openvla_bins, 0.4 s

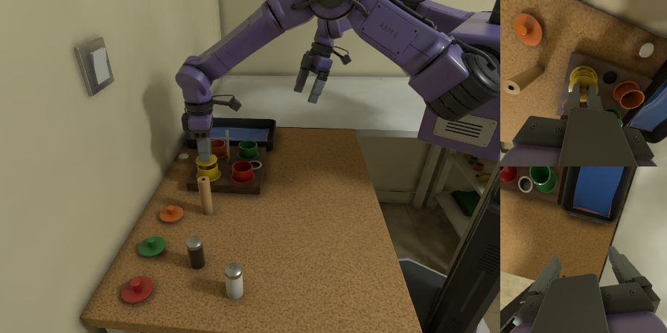R 178 -235 1025, -27 85 44, -31 -51 80, 92. L -120 -33 852, 3 84 55, -2 -55 84, 17. Base. Camera 532, -3 -84 -55

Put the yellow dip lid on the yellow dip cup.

128 128 128 128 128 128 249 129 135 133 128 128 128 39 128 128 128
